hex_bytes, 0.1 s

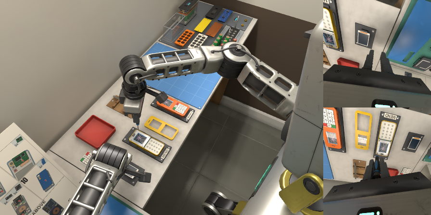R -61 648 461, 0 100 0, -11 0 -99, 16. L -117 698 272, -10 98 18, -47 11 -88, 20. Base. Camera 759, 2 79 61, 100 -3 0

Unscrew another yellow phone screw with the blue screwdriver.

8008087FF7F47FEAE7FFF800800800800800800D11800800800
